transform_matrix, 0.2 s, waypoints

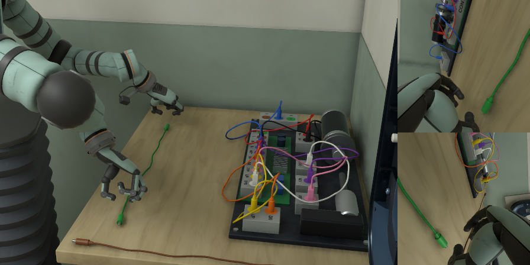R 354 -238 885, -13 -45 -88, 96 -27 0, 16, tips 14 20 90, 14 60 91, 5 36 62. L 474 243 885, 10 46 -88, -98 22 0, 16, tips 14 -19 91, 14 -59 92, 6 -37 62. Base. Camera 404 -1253 1484, 10 91 -40, 99 -10 1
right matrix: 0.235 0.964 -0.126 0.354 0.852 -0.267 -0.450 -0.238 -0.468 -0.001 -0.884 0.885; gripper: 0.016; thumb: 0.014 0.020 0.090; index: 0.014 0.060 0.091; middle: 0.005 0.036 0.062
left matrix: -0.192 -0.977 0.098 0.474 -0.863 0.215 0.458 0.243 -0.468 0.003 -0.884 0.885; gripper: 0.016; thumb: 0.014 -0.019 0.091; index: 0.014 -0.059 0.092; middle: 0.006 -0.037 0.062
base: 0.000 0.000 0.000

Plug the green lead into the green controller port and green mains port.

right matrix: 0.223 0.967 -0.123 0.354 0.845 -0.255 -0.471 -0.239 -0.486 0.002 -0.874 0.882; thumb: 0.014 0.019 0.090; middle: 0.005 0.037 0.063
left matrix: -0.189 -0.976 0.111 0.474 -0.846 0.220 0.486 0.243 -0.499 -0.002 -0.867 0.882; index: 0.013 -0.059 0.092; middle: 0.006 -0.037 0.061
